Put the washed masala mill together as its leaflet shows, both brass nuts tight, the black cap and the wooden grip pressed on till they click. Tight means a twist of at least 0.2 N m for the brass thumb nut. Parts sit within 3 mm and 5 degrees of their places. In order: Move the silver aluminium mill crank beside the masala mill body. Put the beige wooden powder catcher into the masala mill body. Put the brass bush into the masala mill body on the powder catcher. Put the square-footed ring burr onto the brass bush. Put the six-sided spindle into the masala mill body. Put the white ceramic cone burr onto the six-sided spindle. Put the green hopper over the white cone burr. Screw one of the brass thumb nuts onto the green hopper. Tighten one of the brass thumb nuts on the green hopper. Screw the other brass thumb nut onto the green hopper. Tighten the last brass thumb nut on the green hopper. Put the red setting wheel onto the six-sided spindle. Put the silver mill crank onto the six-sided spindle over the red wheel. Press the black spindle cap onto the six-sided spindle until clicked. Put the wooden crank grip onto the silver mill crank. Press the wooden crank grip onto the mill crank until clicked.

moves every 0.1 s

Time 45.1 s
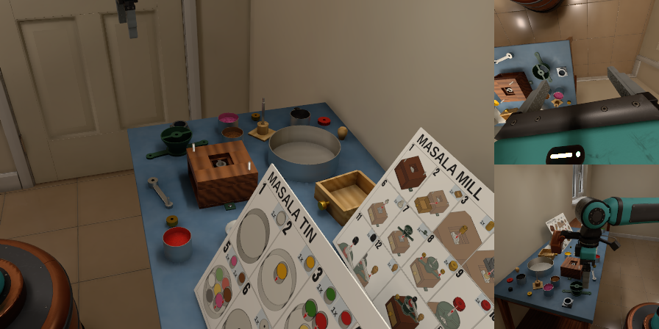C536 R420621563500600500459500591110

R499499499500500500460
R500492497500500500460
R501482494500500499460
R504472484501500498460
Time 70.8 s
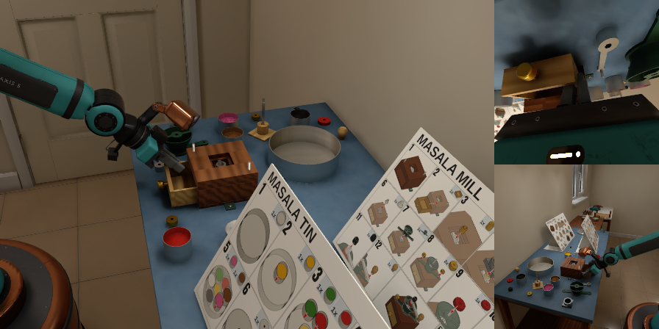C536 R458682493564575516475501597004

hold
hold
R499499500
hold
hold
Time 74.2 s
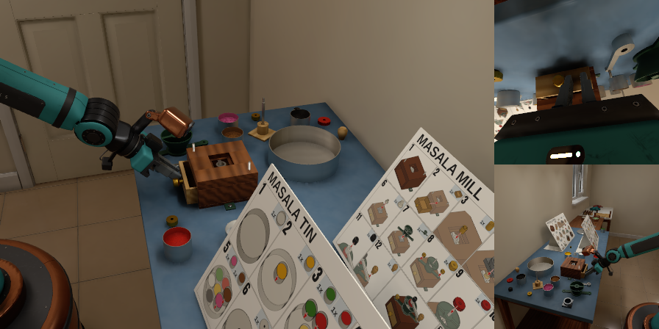C536 R457683487565573519472500596015

R514499504
R510499503
R508499502
R505498501
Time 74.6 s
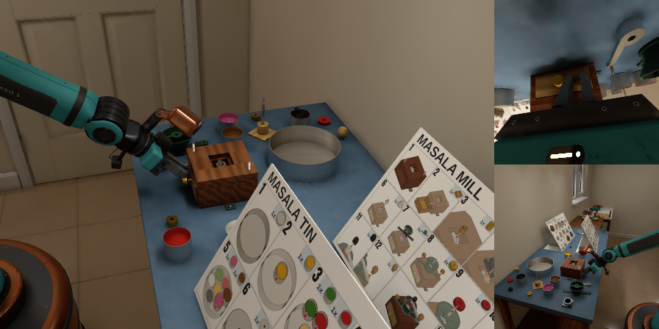C536 R462683488565573519472500596015

R502499501
hold
hold
hold
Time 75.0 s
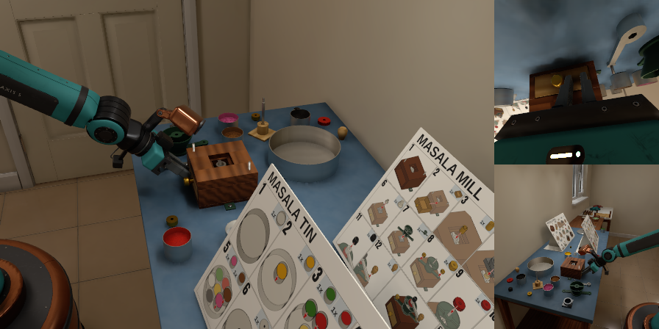C536 R462683488565573519472500596015

R492493497
R485486494500501499500
R482476487500503499500
R489469481500506500500
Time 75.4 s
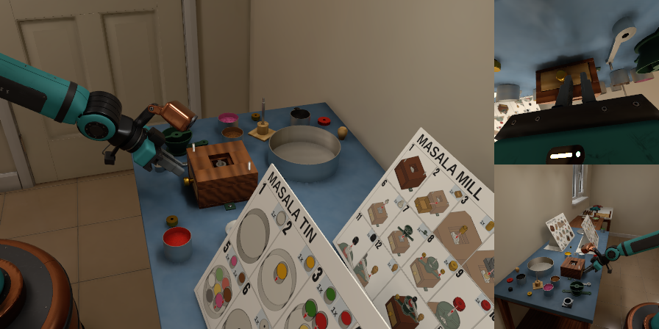C536 R458677485566573517474500597015

R506464473500511501500
R522463467500515501500
R536467461500519501500
R544472459500520501500
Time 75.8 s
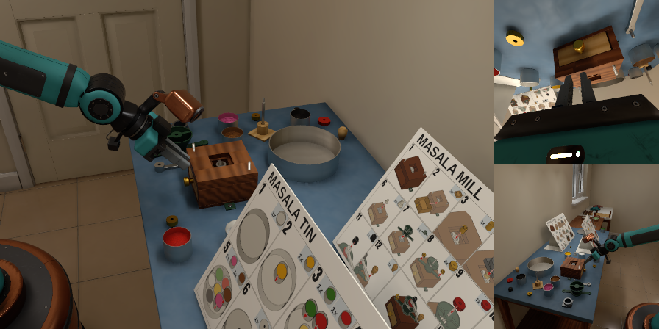C536 R466665474567574506492499600015

R550481459500521501500
R553487460499522501500
R555494461499522501500
R556497462499522501500
